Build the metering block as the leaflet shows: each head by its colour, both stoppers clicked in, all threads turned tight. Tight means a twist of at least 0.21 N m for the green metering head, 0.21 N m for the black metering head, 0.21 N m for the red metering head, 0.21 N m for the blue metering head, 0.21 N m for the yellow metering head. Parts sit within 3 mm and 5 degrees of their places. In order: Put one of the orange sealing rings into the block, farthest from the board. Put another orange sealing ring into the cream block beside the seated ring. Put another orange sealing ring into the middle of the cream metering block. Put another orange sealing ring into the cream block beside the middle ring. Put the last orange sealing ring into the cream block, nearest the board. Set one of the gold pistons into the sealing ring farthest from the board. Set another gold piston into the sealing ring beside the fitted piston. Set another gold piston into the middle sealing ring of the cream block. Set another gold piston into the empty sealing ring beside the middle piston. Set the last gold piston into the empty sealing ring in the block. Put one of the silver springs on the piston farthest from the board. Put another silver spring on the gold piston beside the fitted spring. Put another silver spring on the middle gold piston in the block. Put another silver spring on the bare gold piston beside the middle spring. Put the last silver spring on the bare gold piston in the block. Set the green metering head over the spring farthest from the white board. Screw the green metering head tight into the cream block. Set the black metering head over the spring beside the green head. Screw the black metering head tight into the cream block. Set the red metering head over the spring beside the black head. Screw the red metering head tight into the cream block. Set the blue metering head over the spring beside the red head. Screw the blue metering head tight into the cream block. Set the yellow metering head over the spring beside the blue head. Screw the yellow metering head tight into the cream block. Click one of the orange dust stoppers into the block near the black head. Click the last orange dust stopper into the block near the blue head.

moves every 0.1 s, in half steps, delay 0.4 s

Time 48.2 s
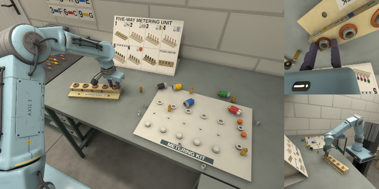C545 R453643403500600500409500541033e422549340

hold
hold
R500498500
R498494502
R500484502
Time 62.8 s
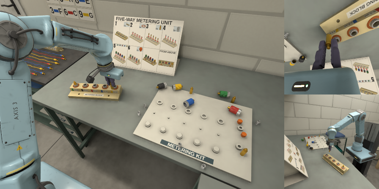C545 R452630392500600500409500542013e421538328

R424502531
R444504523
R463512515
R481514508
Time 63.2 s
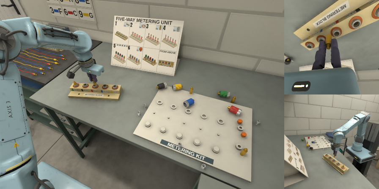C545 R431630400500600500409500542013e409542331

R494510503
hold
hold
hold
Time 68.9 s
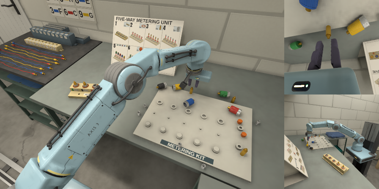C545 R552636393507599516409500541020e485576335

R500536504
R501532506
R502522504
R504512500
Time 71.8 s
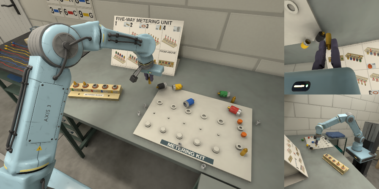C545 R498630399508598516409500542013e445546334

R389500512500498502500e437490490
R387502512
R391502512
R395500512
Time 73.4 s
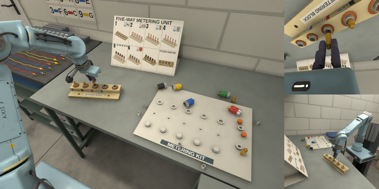C545 R428633405507598516409500541013e406541329

R500516500
R500516500
R500518500
R500518500
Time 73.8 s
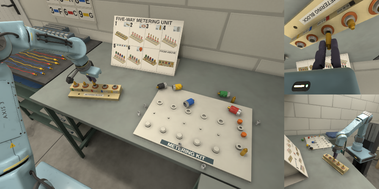C545 R428634405506598517409499541013e406541329

R500516500
R500510500
R500506500
hold
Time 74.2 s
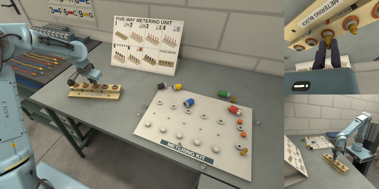C545 R428638405506598517409498541013e407542330

hold
R500500500500500500507
hold
hold
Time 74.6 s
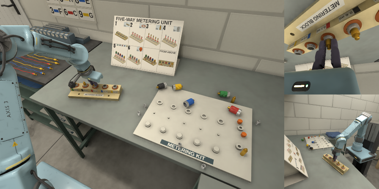C545 R428640405506598517409498541013e407543331

hold
hold
R498498500
R498492502
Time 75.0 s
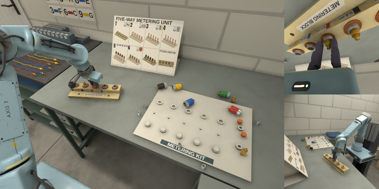C545 R428640405506598517409498541020e407543331

R500476500
R506462499500496498500
R528462494499488494500
R555470489499478488500
R577476483499470484500
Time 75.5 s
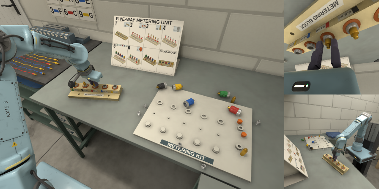C545 R428639405506598517409498541020e406543331

R587484480496466482500e533488491
R595490479496464482500
R597494479494462480500
R599496479494464480500
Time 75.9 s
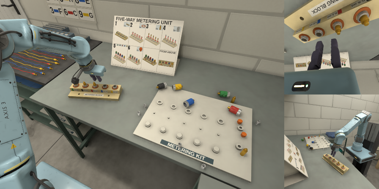C545 R436631404510598518405504530020e409539327

R595496479492464481500
R597496479492464481500
R597496479492466483500
R597496479490466483500
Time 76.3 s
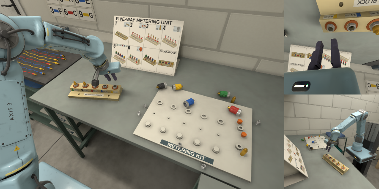C545 R457629399518597518402518502020e418537326

R597498479490466481500
R599500479488466481500
R597498479488466481500
R597498479488468481500
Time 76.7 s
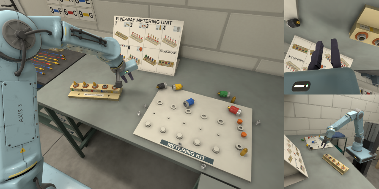C545 R478628395526595519408530474020e429536325

R595498479488468483500
R597500479486468483500e548512500
R596498477486468481500e546514500
R597498479484468481500e550516498
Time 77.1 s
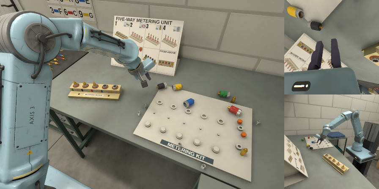C545 R500628391534592518424539448020e440537325

R599500479484468481500
R597502479484468481500
R597500479482468482500
R597500479482470482500
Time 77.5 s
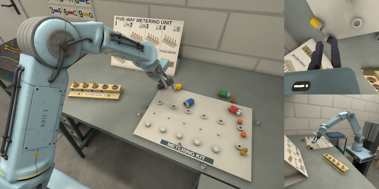C545 R521628386542589518445541427020e451540324

R597502479482470482500
R597502479480470482500
R597502479480470482500
R597504481480470484500
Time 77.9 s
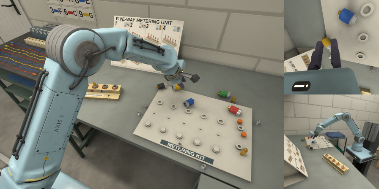C545 R543628382549585518470536412020e464545323

R597504479478470482500
R595510481478472482500
R591512484480474482500
R583518484481476486500
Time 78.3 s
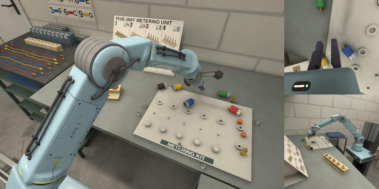C545 R565629377556581518496524403020e477551321

R569524490483480487500
R550532496491488491500
R530534501496494496500
R514522503
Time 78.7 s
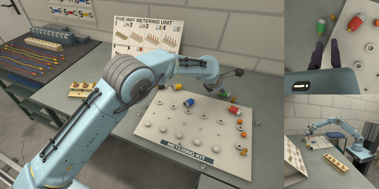C545 R585631374562576518519508402020e490562318

R506510501
hold
hold
R510510501502502500500
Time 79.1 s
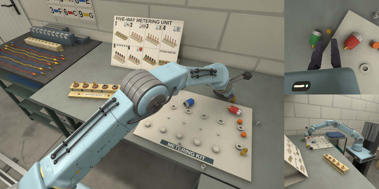C545 R595638373564575518527500404020e499573318

R520520504
R525528506
R523524506
R521524506
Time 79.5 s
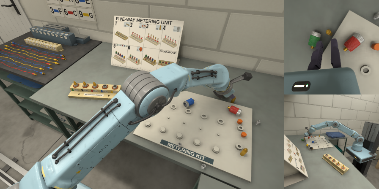C545 R595639373564574518527500404020e499575318

R521524506
R512518505
R506508503
hold
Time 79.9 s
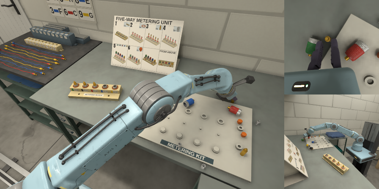C545 R601644374564574518526501404020e503583319

hold
R500500500
hold
R500500500500500500491
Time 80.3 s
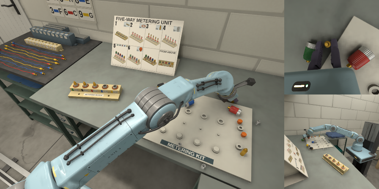C545 R603647375564574518527501404020e505590320

R500500500
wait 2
R500498500
R500480500500500500497
R496460500
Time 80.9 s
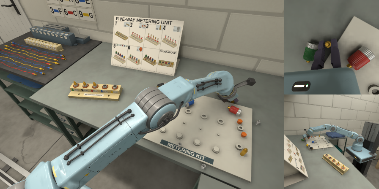C545 R603647375564574518527501404013e505590320

R478444504
R457440508500502500500
R429450514
R407468516500502500500e426406523
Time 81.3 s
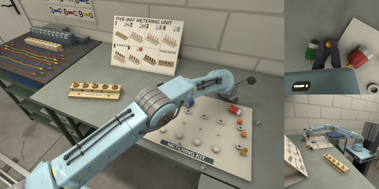C545 R603645376564574518527501404013e505589319

R391480520500504500500
R385486518
R381492519500504502500
R381492521
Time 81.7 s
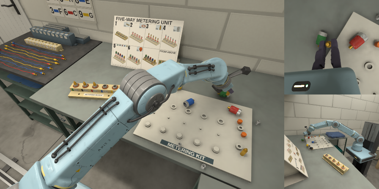C545 R591634378565574518526501403013e498574320

R382494523498504500500
R381498521498504500500
R381500521500504502500
R382500523500504502500
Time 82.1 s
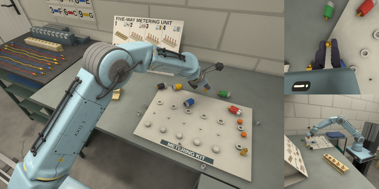C545 R566630381565574516523501403013e478557326

R384500523498504500500
R380500523498504500500e403486517
R381500521500504500500e407488512
R383500521500504500500e414490506
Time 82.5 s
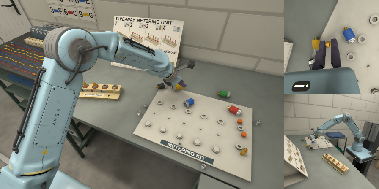C545 R540629385565574514520501402013e457548331

R385500520498504500500e420494501
R381502521498504502500e421496497
R381502521500504502500e425498495
R383502521500504500500e429500494
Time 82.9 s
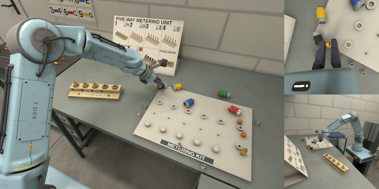C545 R514629390566574512518501402013e436545334

R384502523500504500500
R383502521500504500500
R383502521500504500500
R387502520498504500500
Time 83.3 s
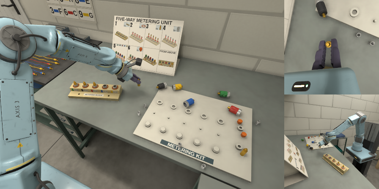C545 R488629394566575510515501401013e419543333

R403502517
R417502516500502500500
R443508509
R465514507500502500500
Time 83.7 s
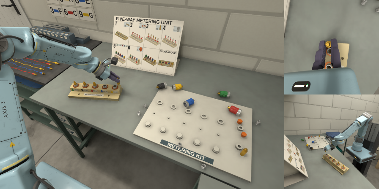C545 R462629398566574508512501401013e405544332

R482512504
R494508501
R500504500
hold
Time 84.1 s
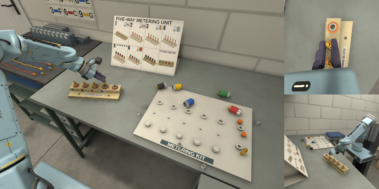C545 R446631401567574507510500401013e396546331

hold
hold
R502504500498500498500
R502508502
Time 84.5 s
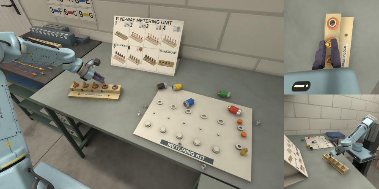C545 R444632401567574507510500400013e395548332

R502512502498500498500
R502514500
R500516500
R500516500
R500516500
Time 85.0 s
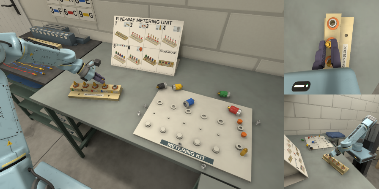C545 R445634401567574506510499400013e395548333

R500514500
R500510500
R500506500
hold
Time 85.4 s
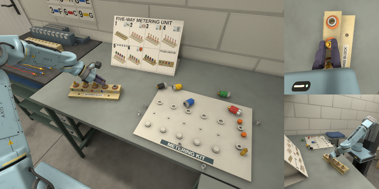C545 R445637401568573506510499401013e394550334

hold
hold
R500500500500500500507
hold
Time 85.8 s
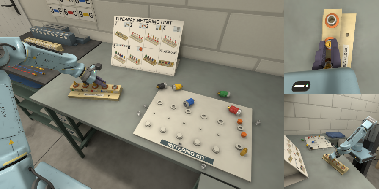C545 R445639401568573506510498401013e394552335

hold
hold
R500498500
R500494498
R502484496
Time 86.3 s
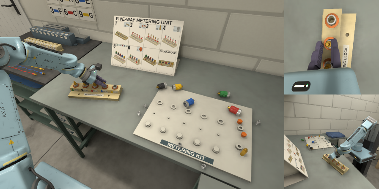C545 R445639401568573506510498401020e394552335

R505472493e501486486
R521472486502502504500e511478483
R541482470505504510500
R566490456505506512500
R580496447505506514500
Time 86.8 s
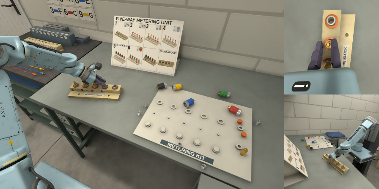C545 R445637401568573506510498401020e394550334

R587498442505506516500
R591498440505508516500
R591500440505508516500
R589500440505508514500
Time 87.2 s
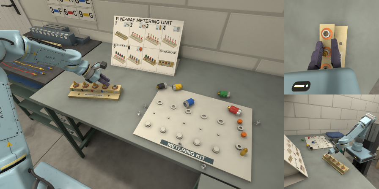C545 R452633396564576506508501400020e400544330

R591500438503508514500
R591500438503508514500
R593500437503510514500
R591500440503510514500e574490471
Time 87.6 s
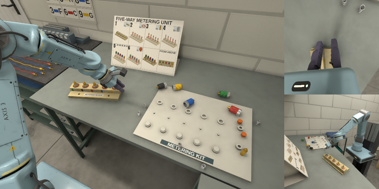C545 R474633382554584506501506400020e416536325

R591500440503508514500e574494471
R591500438503508514500
R591500440503508514500
R593500437501510514500
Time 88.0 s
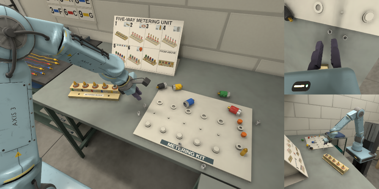C545 R494633368546589505494508401020e433532319

R593500437501510514500
R591500438501510512500
R591502438501510512500
R591502440501508514500
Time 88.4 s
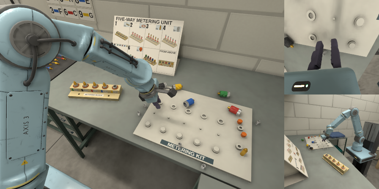C545 R514633355536593504486510401020e450531312

R593500437501510514500
R591500438501510514500
R591502438501510514500e568538478
R591502438499510514500
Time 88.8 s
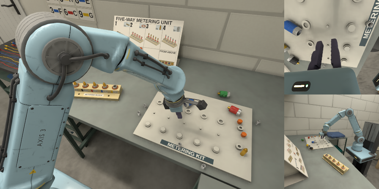C545 R534633342526596502478509403020e466534304

R589502440499510512500
R589502442499510512500
R581502444499508512500
R570502452499508512500
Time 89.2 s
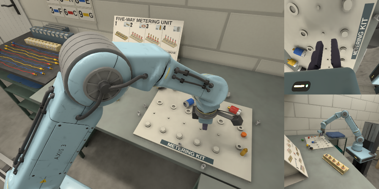C545 R555634328516599502470507405020e482541298

R557504461499508508500
R540512474501506506500
R521512486500502504500
R509510493
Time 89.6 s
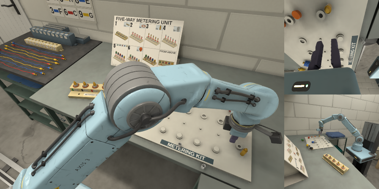C545 R574634316506600501463503407020e498553293

R502506500
hold
hold
R500514500498500500500
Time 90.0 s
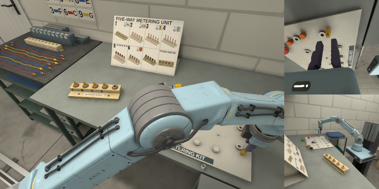C545 R583636310500600501459501409020e506563290

R500528500
R500536502498500500500
R500532502
R500520502
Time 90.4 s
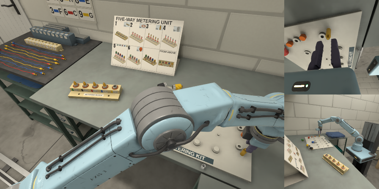C545 R584637309500600500459500409020e507564290

R500510502
hold
hold
R502500500
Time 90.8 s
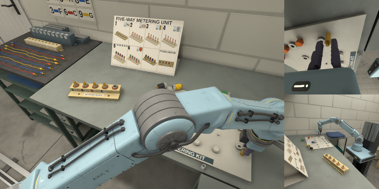C545 R584643310500600499459499409020e508566291

hold
R500500500500500500491
hold
hold
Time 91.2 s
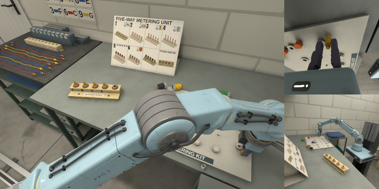C545 R584645310500600499459499409020e508567291

hold
R500498500
R500482500500500500497
R496462502
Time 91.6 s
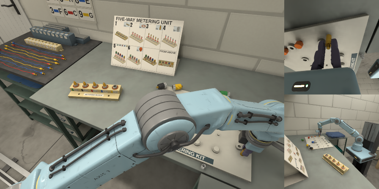C545 R584645310500600499459499409013e508567291

R479452514
R460450528
R436460546
R417474558502500500500e438438530
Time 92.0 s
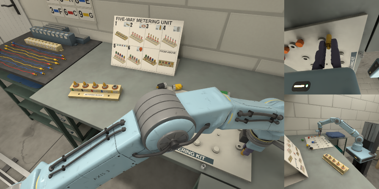C545 R584642310500600499459499409013e508566291

R408484567
R406488567
R406492567
R406494569
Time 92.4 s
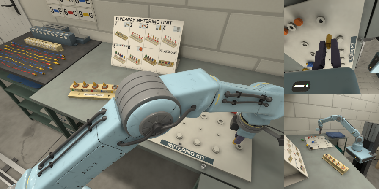C545 R573633317500600499459499409013e501557293

R406496571
R406498569
R406498567
R406498569
